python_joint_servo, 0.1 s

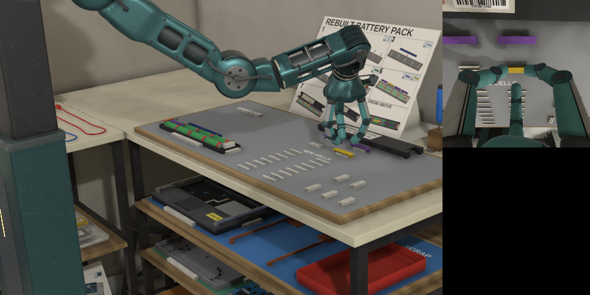R joints 26 46 61 41 -100 104, 589 -175 60, -1 0 -100, -52 -86 0, 29, tips 0 -23 153, 20 11 152, -20 11 153. Torso joints 671. Base. Camera -549 -1343 594, 53 79 -32, 81 -58 -6
arm.servo_j([0.462, 0.795, 1.060, 0.709, -1.742, 1.823])
arm.gripper.move(0.029)
arm.move_thumb(0.000, -0.023, 0.153)
arm.move_index(0.020, 0.011, 0.152)
arm.move_middle(-0.020, 0.011, 0.153)
torso.move(0.671)
base.move(0.000, 0.000, 0.000)

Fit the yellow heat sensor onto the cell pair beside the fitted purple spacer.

arm.servo_j([0.462, 0.793, 1.057, 0.705, -1.734, 1.815])
arm.gripper.move(0.030)
arm.move_index(0.019, 0.012, 0.152)
arm.move_middle(-0.019, 0.011, 0.152)
